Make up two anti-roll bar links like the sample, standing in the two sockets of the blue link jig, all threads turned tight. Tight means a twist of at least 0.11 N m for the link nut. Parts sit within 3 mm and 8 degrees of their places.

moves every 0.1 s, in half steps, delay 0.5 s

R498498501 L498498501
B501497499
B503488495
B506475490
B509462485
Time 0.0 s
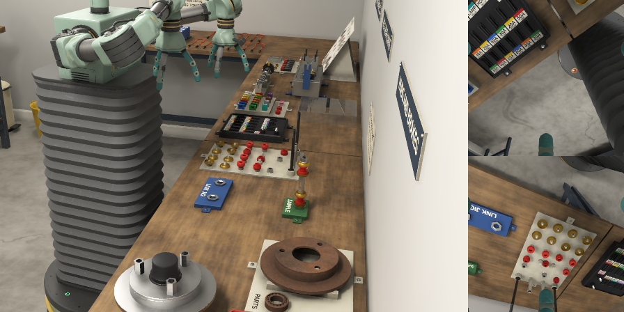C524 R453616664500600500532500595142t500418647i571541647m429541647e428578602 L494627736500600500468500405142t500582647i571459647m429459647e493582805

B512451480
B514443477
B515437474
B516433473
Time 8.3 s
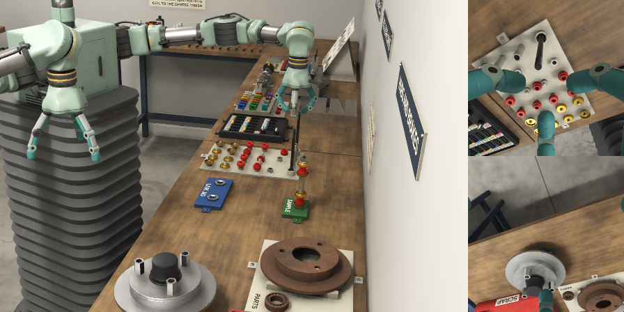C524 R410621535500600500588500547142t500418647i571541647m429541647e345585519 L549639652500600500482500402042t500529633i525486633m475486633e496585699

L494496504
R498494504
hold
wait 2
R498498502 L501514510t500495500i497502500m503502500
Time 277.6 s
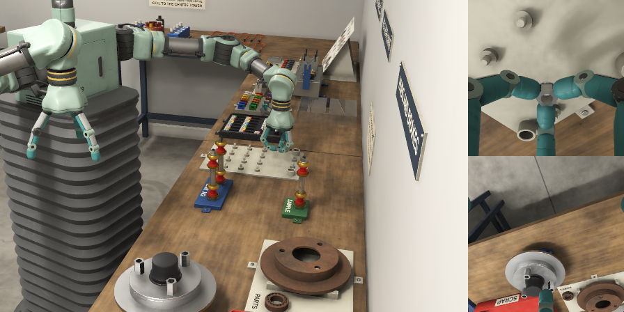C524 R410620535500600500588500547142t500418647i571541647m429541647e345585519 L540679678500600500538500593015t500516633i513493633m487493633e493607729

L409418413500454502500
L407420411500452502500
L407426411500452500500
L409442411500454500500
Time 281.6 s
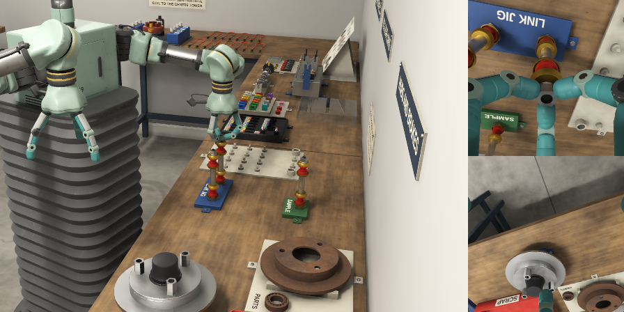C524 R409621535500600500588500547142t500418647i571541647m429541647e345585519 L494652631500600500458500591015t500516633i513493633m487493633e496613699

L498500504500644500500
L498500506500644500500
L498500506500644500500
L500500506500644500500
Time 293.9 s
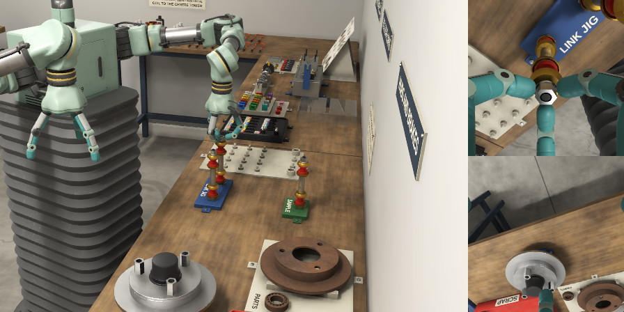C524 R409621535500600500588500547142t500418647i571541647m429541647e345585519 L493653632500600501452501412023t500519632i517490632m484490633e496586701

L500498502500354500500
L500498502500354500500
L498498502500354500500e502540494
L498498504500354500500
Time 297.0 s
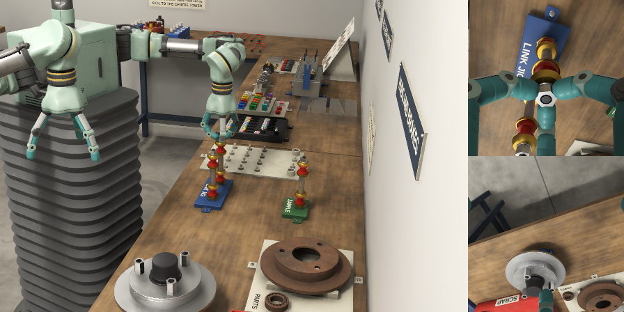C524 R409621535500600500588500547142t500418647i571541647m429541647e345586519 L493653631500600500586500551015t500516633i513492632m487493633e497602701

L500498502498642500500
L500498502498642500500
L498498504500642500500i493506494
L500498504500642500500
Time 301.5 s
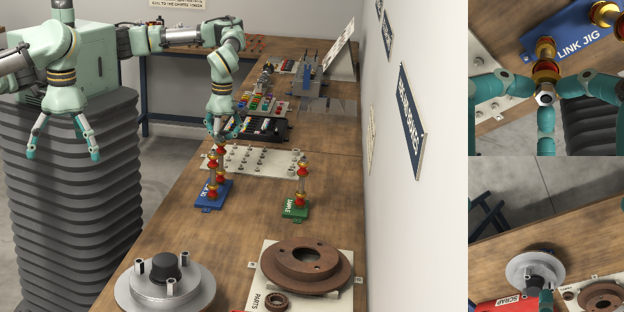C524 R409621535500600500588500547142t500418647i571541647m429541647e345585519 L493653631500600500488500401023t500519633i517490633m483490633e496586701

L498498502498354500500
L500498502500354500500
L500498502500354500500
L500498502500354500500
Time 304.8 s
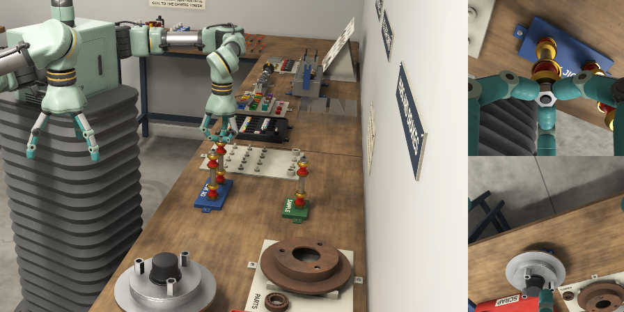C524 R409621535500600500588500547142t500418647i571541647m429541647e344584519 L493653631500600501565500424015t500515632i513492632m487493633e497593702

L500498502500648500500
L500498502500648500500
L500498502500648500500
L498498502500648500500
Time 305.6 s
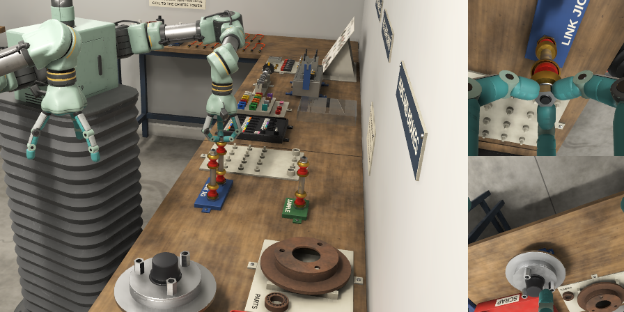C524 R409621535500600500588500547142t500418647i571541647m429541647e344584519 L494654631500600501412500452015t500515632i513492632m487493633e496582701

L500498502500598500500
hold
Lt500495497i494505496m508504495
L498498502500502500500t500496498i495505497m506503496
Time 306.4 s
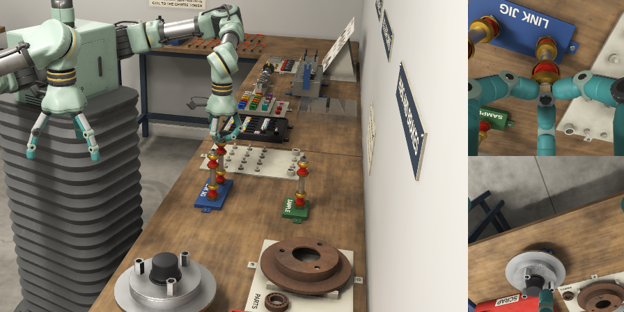C524 R409621535500600500588500547142t500418647i571541647m429541647e345585519 L494654631500600500440500580015t500515632i513492632m487493633e495577700

L500498504500488500500t500500499i499500500m501500500
L500498504500476500500t500502500i501499500m499499500
L498498504498464500500t500503500i503498500m497498500
L498498504498440500500t500503500i503498500m497498500
L498498504498416500500m497498500
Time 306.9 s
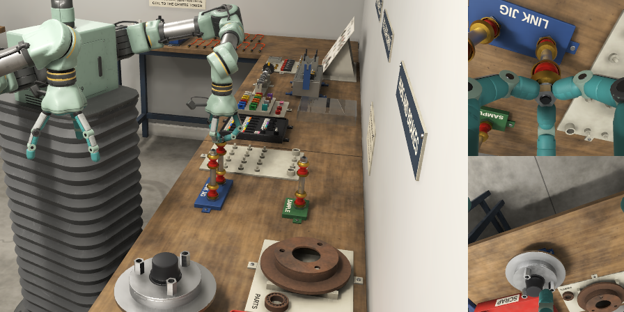C524 R409621535500600500588500547142t500418647i571541647m429541647e345585519 L493654631500600500440500580015t500516632i513492633m487493633e495577699

L500498504500388500500
L500498504500370500500
L500496502500358500500
L498498504500356500500
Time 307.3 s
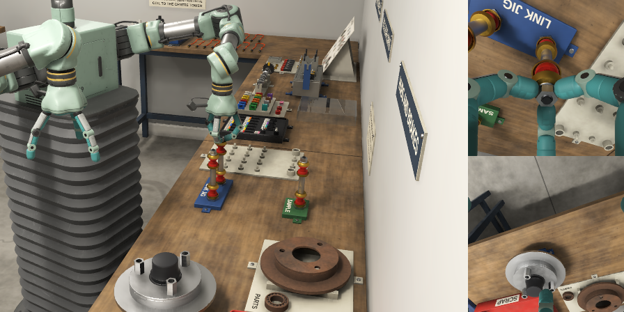C524 R409621535500600500588500547142t500418647i571541647m429541647e345585519 L494654631500600501431500573018t500517632i514492633m486492633e495577700

L498498504500354500500
L498498504500354500500
L498498504498354500500
L498498504498354500500
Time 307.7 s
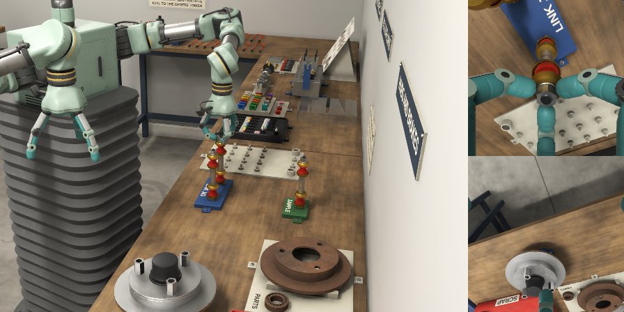C524 R409621535500600500588500547142t500418647i571541647m429541647e345585519 L494654631500600500401500511023t500519632i517490633m483490633e495580700

L498498504500354500500
L498498502500354500500
L498498502500354500500
L498498502500354500500
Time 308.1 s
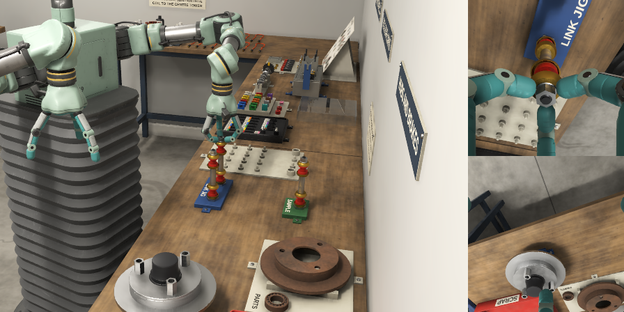C524 R409621535500600500588500547142t500418647i571541647m429541647e345585519 L493654631500600501428500430023t500519632i517490633m483490633e496583701

L498498502500354500500
L500498502500354500500
L498498504500354500500
L500498504500354500500e502540498
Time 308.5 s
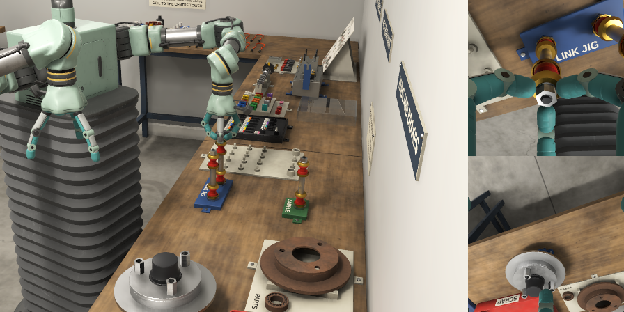C524 R409621535500600500588500547142t500418647i571541647m429541647e345585519 L493654631500600500508500400023t500519632i517490633m483490633e497587701

L498498502500354500500
L498498502500354500500
L498498502500354500500
L500498502500354500500
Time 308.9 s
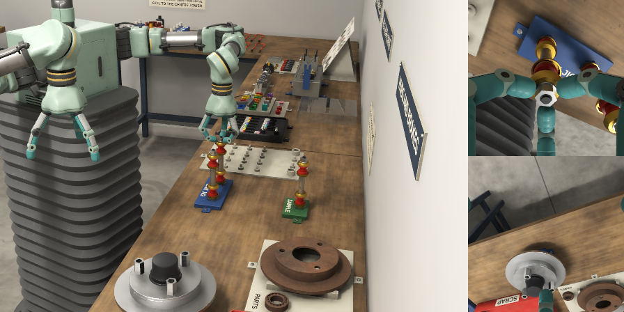C524 R409621535500600500588500547142t500418647i571541647m429541647e345585519 L493654631500600500582500442023t500519632i517490633m483490633e497592702

L500498502500354500500
L500498502500362500500
L498498502500402500500
hold
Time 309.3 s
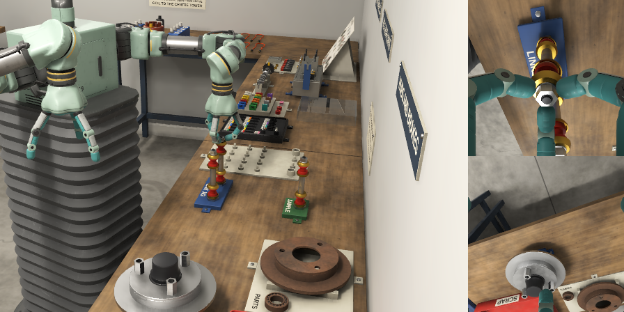C524 R409621535500600500588500547142t500418647i571541647m429541647e345585519 L493654631500600500596500526023t500519632i517490633m483490633e497599702

hold
L500498504
hold
hold
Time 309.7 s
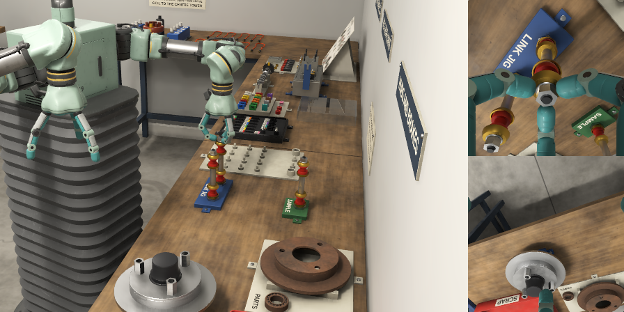C524 R409621535500600500588500547142t500418647i571541647m429541647e345585519 L493654631500600500543500590023t500519632i517490633m483490633e497605701

hold
Lt500495501i495503500m505503500
L500498502500504500500
L498496502500514500500t500495500m505503500
L498496502500528500500m505503499
L498498504500554500500t500494495i491505493m509505493
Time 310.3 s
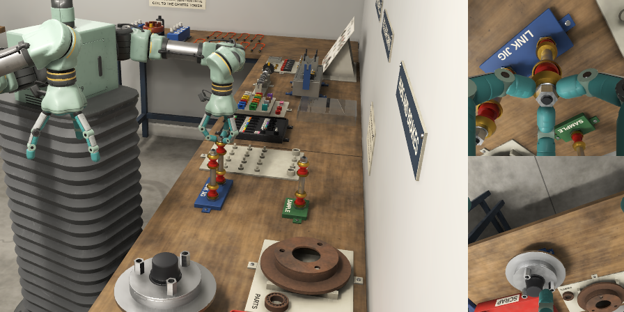C524 R409621535500600500588500547142t500418647i571541647m429541647e345585519 L493654631500600500532500595023t500519632i517490633m483490633e497606701

L498498504500582500500t500488490i483510485m517509485
L500498504500608500500t500487490i482511484m518509484
L498498504500624500500i483511485
L498498504500628500500t500486490i482512484m520509484
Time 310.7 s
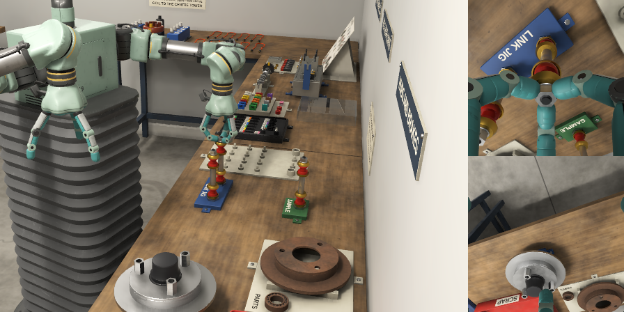C524 R409621535500600500588500547142t500418647i571541647m429541647e345585519 L493654631500600500536500593015t500515633i513492634m486493634e497606700

L498498504500626500500t500485488i480513481m522510481
L498498504500620500500t500483487i478514479m523511479
L500498504500614500500t500482486i477514477m524512477
L500498504500606500500e500486502
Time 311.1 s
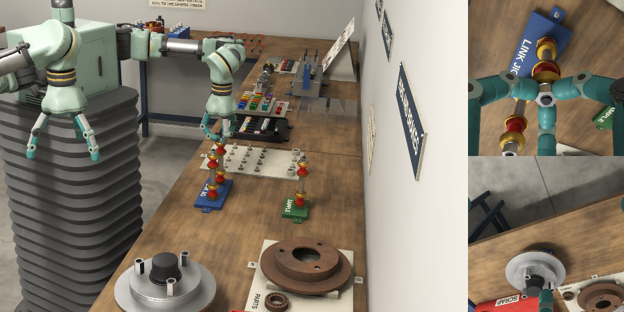C524 R409621535500600500588500547142t500418647i571541647m429541647e345585519 L493654631500600501576500565014t500515633i513492633m486493633e497602701

L500498504500600500500
L500498504500594500500
L498498504500590500500t500486489i481513482m521510482
L498498504498586500500t500488491i483512485m519508485
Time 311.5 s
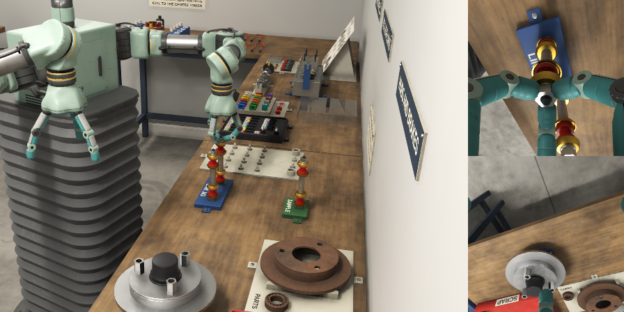C524 R409621535500600500588500547142t500418647i571541647m429541647e345585519 L493654631500600501600500495014t500515633i513492633m486493633e497597701

L498498504500582500500
L500498504500576500500
L500498502500572500500
L500498502500568500500
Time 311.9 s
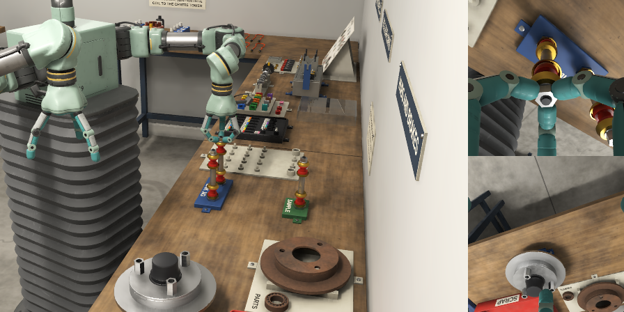C524 R409621535500600500588500547142t500418647i571541647m429541647e345584519 L493654631500600501579500439014t500515633i513492633m486493633e497594702

L500498502500566500500
L500498504500564500500
L500496504500562500500
L500496504498560500500
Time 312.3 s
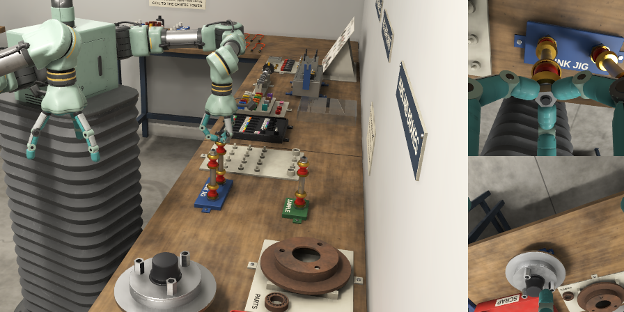C524 R409621535500600500588500547142t500418647i571541647m429541647e345585519 L493654631500600500542500409014t500515633i513492633m486493633e497590702

L500496504498558500500
L498496502498558500500
L498496502500558500500
L498496502500556500500
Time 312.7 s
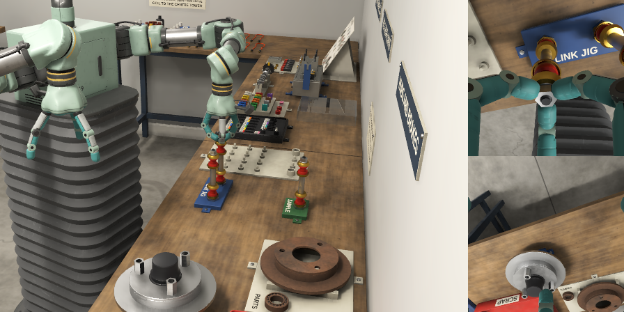C524 R409621535500600500588500547142t500418647i571541647m429541647e345585519 L493654631500600501508501400014t500515633i513492633m486493633e497588701

L500496502500556500500
L500496502500554500500m520507484
L500496502500554500500
L500496504500552500500
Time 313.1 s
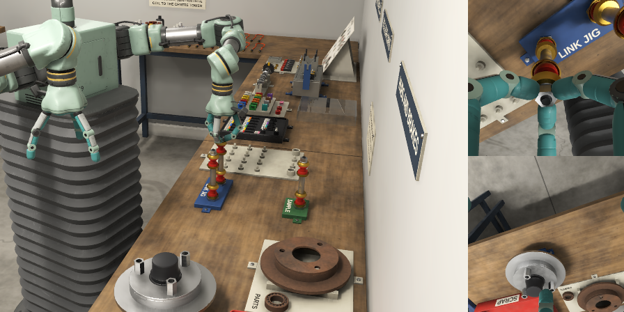C524 R409621535500600500588500547142t500418647i571541647m429541647e345585519 L493654631500600500468500405014t500515633i513492633m486493633e496586702

L498496504500552500500
L498496504498552500500
L498496502500552500500
L500496502500552500500
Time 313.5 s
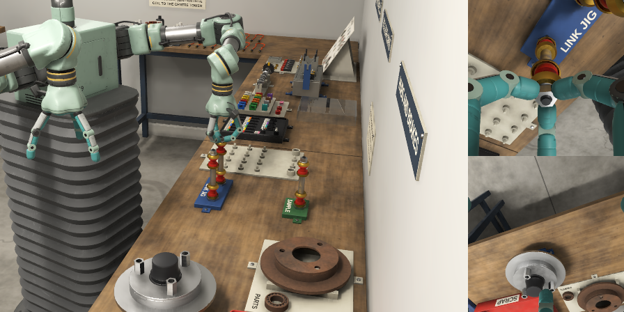C524 R409621535500600500588500547142t500418647i571541647m429541647e345585519 L494654631500600500441500419014t500515633i513492633m486493633e496584701

L500496502500552500500t500487491i482513484m521507483
L498496502498552500500t500485489i480514481m523508480
L498496502500550500500t500483488i478515479m525510478
L498496504500540500500t500483487i478516477m526510476
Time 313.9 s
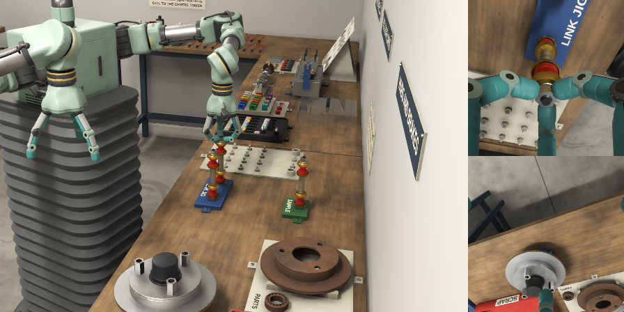C524 R409621535500600500588500547142t500418647i571541647m429541647e345585519 L494654631500600500417500445014t500515633i513492633m486493633e496583701

L498496504500530500500
L498496504498522500500
L500496502500518500500
L500496502500518500500
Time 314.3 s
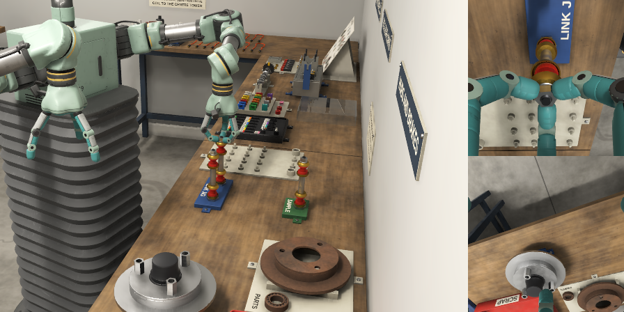C524 R409621535500600500588500547142t500418647i571541647m429541647e345585519 L494654631500600500404500473014t500515633i513492633m486493633e496581701

L500496502500518500500
L498496502500518500500
L498496504500518500500
L498498504500500500500
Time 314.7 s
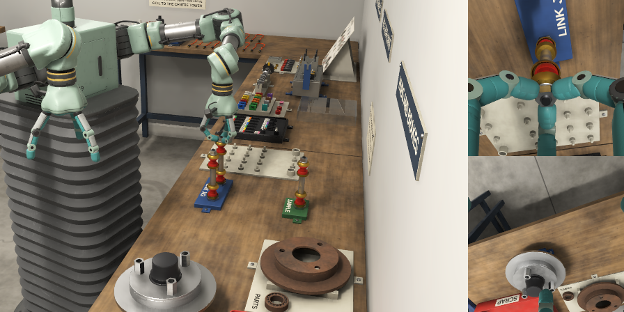C524 R409621535500600500588500547142t500418647i571541647m429541647e345585519 L494654631500600500400500491014t500515633i513492633m486493633e496580701

hold
hold
hold
L500498502
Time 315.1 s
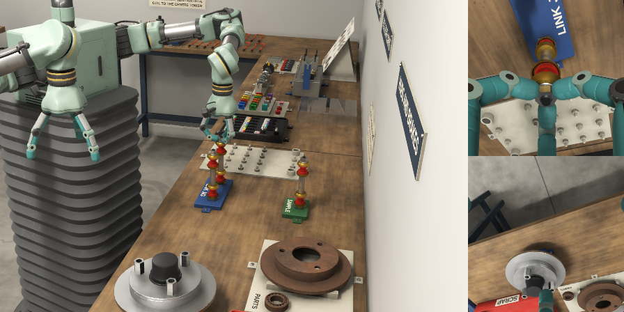C524 R409621535500600500588500547142t500418647i571541647m429541647e345585519 L494654631500600500400500501014t500515633i513492633m486493633e495580700

hold
L500498502500504500500
L498498504498510500500
L498498504498514500500
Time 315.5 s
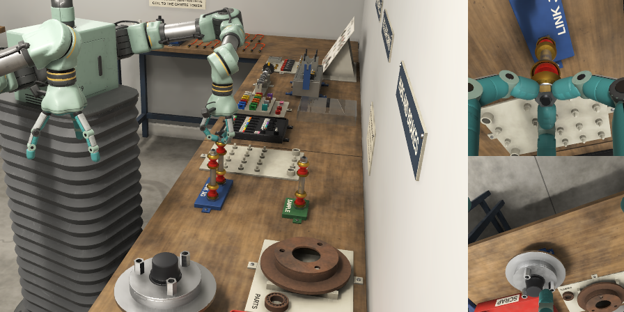C524 R409621535500600500588500547142t500418647i571541647m429541647e345585519 L494654631500600500400500500014t500515633i513492633m486493633e495580700

L498498504498518500500
L500498502500518500500i478517477m527509476
L500498502500518500500
L500498502500516500500
L500498502500512498500
L498498504500510498500
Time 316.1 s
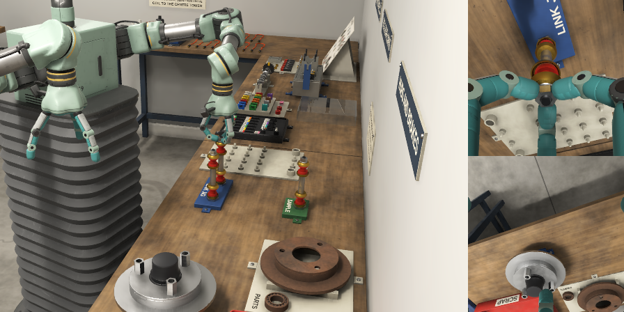C524 R409621535500600500588500547142t500418647i571541647m429541647e345585519 L494654631500600500400500505014t500515633i513492633m486493633e495580701

L500498504500498500500
hold
hold
hold
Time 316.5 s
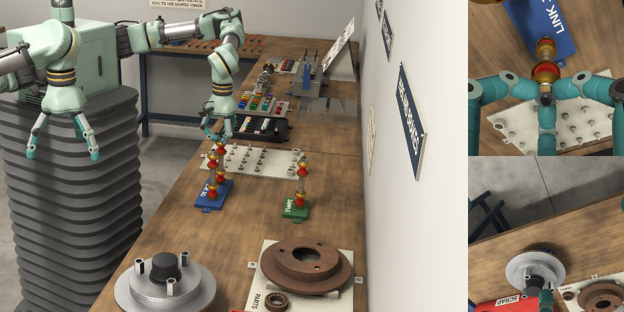C524 R409621535500600500588500547142t500418647i571541647m429541647e345585519 L494654631500600500401500515014t500515633i513492633m486493633e495579700

L498498502
Lt500488492i484512486m518508486
Lt500497498i496503497m505501497
Lt500501500i501500500m499500500
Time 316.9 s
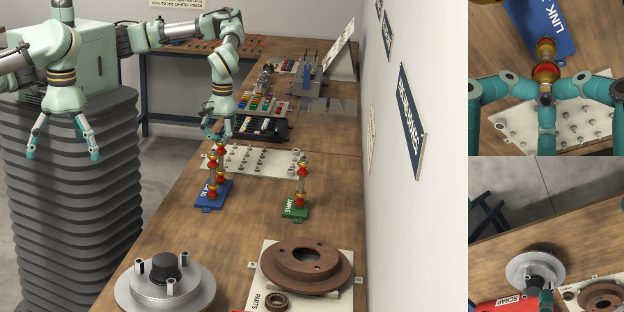C524 R409621535500600500588500547142t500418647i571541647m429541647e345585519 L494654631500600500401500515014t500515633i513492633m486493633e495579700

L498496504t500503500i502499500m498499500
Lt500504500i504498500m497498500
L500496504t500506500i505497500m495497500
L500496502t500513501i511494500m489493500
L500494502t500516503i517491506m484490506
L498482502t500516508i517491510m483489510
L498456504t500512509
